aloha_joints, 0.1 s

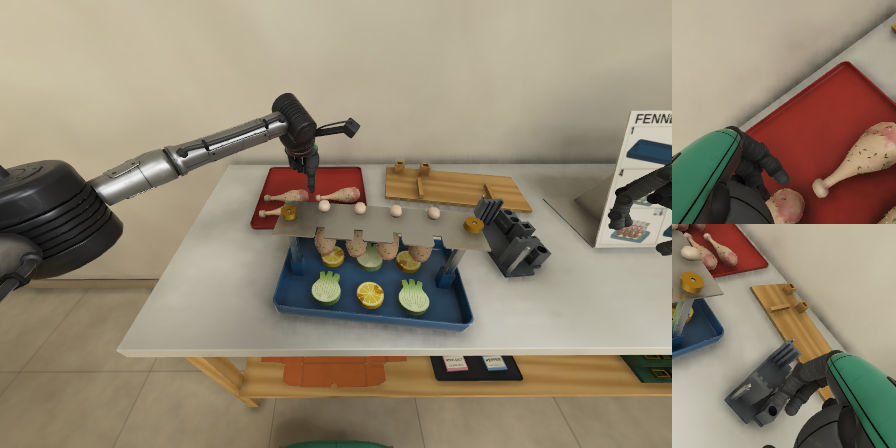R joints 88 113 -64 122 108 -65 -8, 386 -416 210, -1 0 -100, 94 33 -1, 35, tips 15 22 124, 23 72 125, 6 71 125, -10 40 66, -21 39 60. L joints 93 21 -83 69 53 -71 57, 682 63 91, -2 0 -100, -100 -7 2, 23, tips 15 -21 124, 15 -74 126, 6 -44 74, -10 -41 66, -21 -39 60. Torso joints 211. Base. Head 0 34. Camera 160 0 443, 72 0 -69, 0 -100 0
[1.624, 0.361, -1.446, 1.211, 0.928, -1.235, 0.989, 0.24, 0.015, -0.021, 0.124, 0.015, -0.074, 0.126, 0.006, -0.044, 0.074, -0.010, -0.041, 0.066, -0.021, -0.039, 0.060, 1.541, 1.965, -1.108, 2.129, 1.877, -1.134, -0.144, 0.36, 0.015, 0.022, 0.124, 0.023, 0.072, 0.125, 0.006, 0.071, 0.125, -0.010, 0.040, 0.066, -0.021, 0.039, 0.060, 0.211, 0.000, 0.000, 0.000, 0.002, 0.601]

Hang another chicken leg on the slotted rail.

[1.612, 0.259, -1.450, 1.045, 0.916, -1.174, 0.950, 0.24, 0.015, -0.020, 0.124, 0.015, -0.074, 0.126, 0.006, -0.044, 0.074, -0.010, -0.041, 0.066, -0.022, -0.039, 0.060, 1.541, 1.966, -1.109, 2.130, 1.877, -1.133, -0.144, 0.36, 0.015, 0.021, 0.124, 0.023, 0.072, 0.125, 0.006, 0.072, 0.125, -0.010, 0.040, 0.066, -0.021, 0.039, 0.060, 0.211, 0.000, 0.000, 0.000, -0.001, 0.601]
